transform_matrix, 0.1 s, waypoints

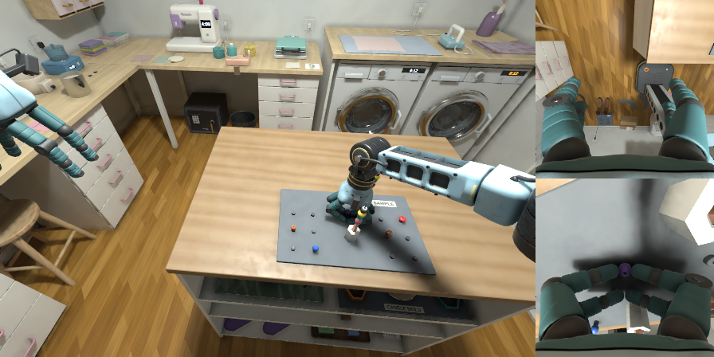R 529 -179 3, -14 4 -99, -26 -97 0, 13, tips 19 -14 109, 19 15 109, -19 8 109, -19 -9 109. L 375 381 323, 0 0 -100, 0 -100 0, 112, tips 19 66 131, 19 -66 131, -19 -66 131, -19 66 131. Base. Camera 134 8 562, 69 6 -72, 9 -100 0
right matrix: 0.956 -0.259 -0.135 0.529 -0.256 -0.966 0.035 -0.179 -0.140 0.001 -0.990 0.003; gripper: 0.013; thumb: 0.019 -0.014 0.109; index: 0.019 0.015 0.109; middle: -0.019 0.008 0.109; ring: -0.019 -0.009 0.109
left matrix: 1.000 0.000 -0.002 0.375 0.000 -1.000 -0.002 0.381 -0.002 0.002 -1.000 0.323; gripper: 0.112; thumb: 0.019 0.066 0.131; index: 0.019 -0.066 0.131; middle: -0.019 -0.066 0.131; ring: -0.019 0.066 0.131
base: 0.000 0.000 0.000

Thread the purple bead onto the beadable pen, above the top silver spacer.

right matrix: 0.956 -0.259 -0.137 0.529 -0.256 -0.966 0.035 -0.179 -0.142 0.001 -0.990 0.004; gripper: 0.011; thumb: 0.019 -0.013 0.108; index: 0.019 0.013 0.108; middle: -0.019 0.005 0.107; ring: -0.019 -0.007 0.107
left matrix: 1.000 0.000 -0.002 0.375 0.000 -1.000 -0.002 0.380 -0.002 0.002 -1.000 0.323
